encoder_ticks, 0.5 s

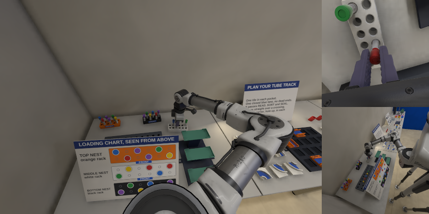R joints 56 98 -104 102 96 -75 -51, 744 -55 879, 0 2 -100, -100 -8 0, 15. Torso joints 667. Base. Camera 253 8 1465, 74 7 -67, 9 -100 0
2682,3167,869,3204,3144,1200,1473,15,667,0,0,2048

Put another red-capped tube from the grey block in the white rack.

2683,3164,867,3204,3141,1203,1474,28,667,0,0,2048
